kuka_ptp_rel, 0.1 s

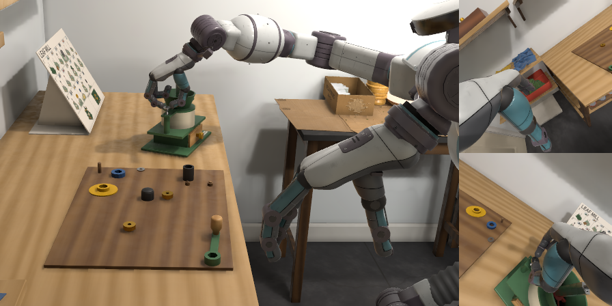R joints 122 67 -76 100 70 -68 34, 817 -414 141, 1 0 -100, 100 2 1, 5, tips 24 39 134, 27 74 136, 9 54 89. L joints 37 75 43 112 81 -100 12, 546 602 289, 0 0 -100, -100 0 0, 119, tips 21 13 152, 30 -130 154, 6 -130 154. Torso joints 288. Base. Camera 714 1248 665, -5 -93 -37, -100 4 5

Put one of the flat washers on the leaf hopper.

R: PTP_REL {A1 -0.25, A2 0.07, A3 -0.07, A4 0.04, A5 -0.15, A6 0.28, A7 0.05}
R: GRIP(1.5)
